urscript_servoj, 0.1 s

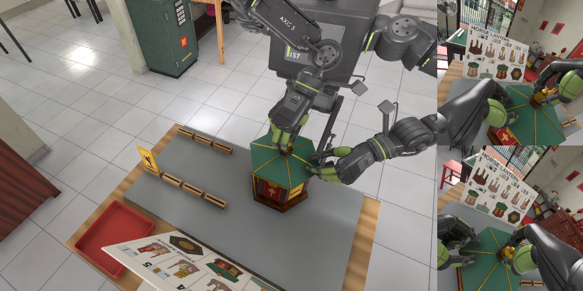R joints 130 -2 -115 101 89 -76 117, 442 61 226, 4 -1 -100, 95 -30 4, 19, tips 15 30 124, 23 63 125, 6 64 125, -10 44 55, -22 42 50. L joints 61 73 -71 125 75 -22 73, 442 134 186, -1 -85 -52, -100 1 1, 9, tips 15 -30 125, 15 -63 125, 6 -44 74, -10 -40 66, -21 -39 60. Torso joints 407. Base. Camera 876 152 732, -53 -37 -76, -50 86 -8
servoj([2.2636, -0.0421, -2.0004, 1.7632, 1.5591, -1.3211, 2.0390]) # right
rq_move(205) # right
set_thumb([0.015, 0.030, 0.124]) # right
set_index([0.023, 0.063, 0.125]) # right
set_middle([0.006, 0.064, 0.125]) # right
set_ring([-0.010, 0.044, 0.055]) # right
set_little([-0.022, 0.042, 0.050]) # right
servoj([1.0594, 1.2820, -1.2427, 2.1767, 1.3161, -0.3850, 1.2724]) # left
rq_move(232) # left
set_thumb([0.015, -0.030, 0.125]) # left
set_index([0.015, -0.063, 0.125]) # left
set_middle([0.006, -0.044, 0.074]) # left
set_ring([-0.010, -0.040, 0.066]) # left
set_little([-0.021, -0.039, 0.060]) # left
set_torso([0.407])
set_base([0.000, 0.000, 0.0000])

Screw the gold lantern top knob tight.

servoj([2.0918, -0.1366, -1.8688, 1.5244, 1.6225, -1.7257, 2.3190]) # right
rq_move(244) # right
set_thumb([0.018, 0.058, 0.113]) # right
set_index([0.021, 0.051, 0.121]) # right
set_middle([0.005, 0.052, 0.120]) # right
set_ring([-0.010, 0.043, 0.056]) # right
set_little([-0.022, 0.042, 0.051]) # right
servoj([1.0585, 1.2799, -1.2426, 2.1767, 1.3095, -0.3860, 1.2780]) # left
set_little([-0.021, -0.039, 0.059]) # left
set_base([0.000, 0.000, -0.0002])
